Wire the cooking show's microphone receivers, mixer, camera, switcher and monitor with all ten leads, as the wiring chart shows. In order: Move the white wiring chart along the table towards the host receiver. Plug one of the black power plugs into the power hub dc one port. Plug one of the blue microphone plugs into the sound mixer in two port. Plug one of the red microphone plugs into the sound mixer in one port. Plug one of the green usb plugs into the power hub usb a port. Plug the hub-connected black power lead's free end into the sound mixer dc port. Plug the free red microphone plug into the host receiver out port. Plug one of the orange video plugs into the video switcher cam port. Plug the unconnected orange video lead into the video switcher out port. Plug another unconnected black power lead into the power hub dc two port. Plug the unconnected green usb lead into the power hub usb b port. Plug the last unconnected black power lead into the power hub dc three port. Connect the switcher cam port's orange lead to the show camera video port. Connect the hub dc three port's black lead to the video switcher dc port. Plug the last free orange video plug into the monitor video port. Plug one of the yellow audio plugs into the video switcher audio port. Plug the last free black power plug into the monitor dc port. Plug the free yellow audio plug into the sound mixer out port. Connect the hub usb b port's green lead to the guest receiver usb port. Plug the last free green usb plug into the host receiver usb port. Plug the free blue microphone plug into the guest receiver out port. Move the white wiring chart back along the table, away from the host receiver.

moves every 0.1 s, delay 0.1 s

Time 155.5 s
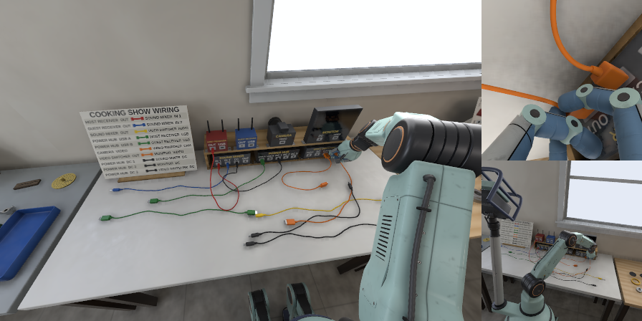C544 R622640395503592540486461591013t500528600i507501630m491500629e580542303 E492545

R501500497t500490515i503505503m498504504
R501500496t500463530i506508503m495507504
R501500495t500464527i506508503m494508504
R501499496i505506502m496507502
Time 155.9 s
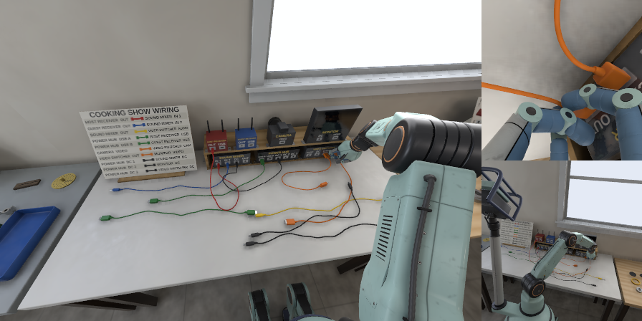C544 R622640394503592540486461591006t500508622i511506632m488504632e580542302 E492545

R501497496t500482508i501501500m500502500
R501489494500500501500t500486505i499498499
R501481489t500489504
R501477476500502502500t500498500
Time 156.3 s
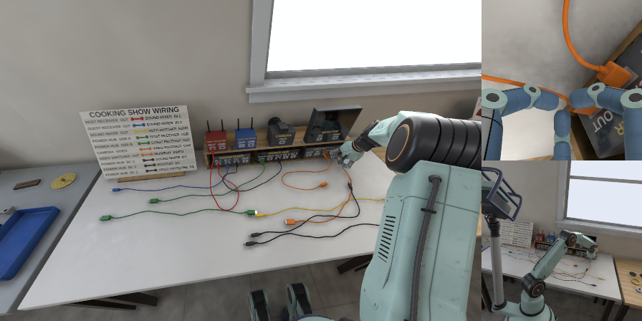C544 R622636391502591540486460591016t500483633i513508633m487508633e579538299 E492545

R502477462500503502500t500503499
R502484454499503502500t500505499
R500493449499504503500t500503499
R498499448499504503500
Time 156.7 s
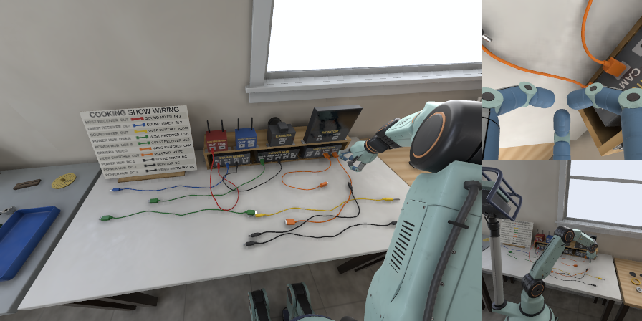C544 R623628375501591540491460591014t500485633i513507633m487508633e575525288 E492545

R498503449499503503500
R499513456499503503500
R500524466499503502500
R499526481499502501500
